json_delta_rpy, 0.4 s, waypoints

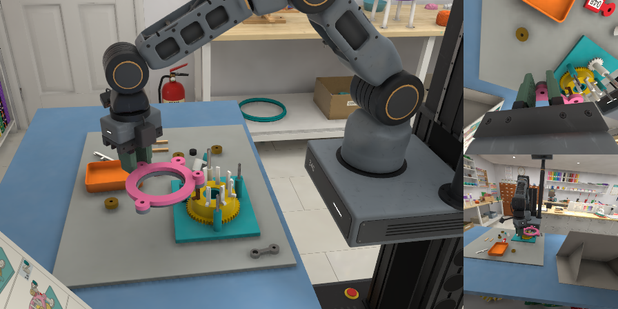R 582 80 127, -1 -1 -100, -78 -63 1, 22. Base. Camera 529 799 573, -15 -84 -52, -99 16 3

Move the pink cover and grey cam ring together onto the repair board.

{"arm": {"position": {"x": 48.8, "y": 13.7, "z": -67.1}, "rotation": {"roll": -0.4, "pitch": -0.3, "yaw": -18.6}, "grip": 0.00}}
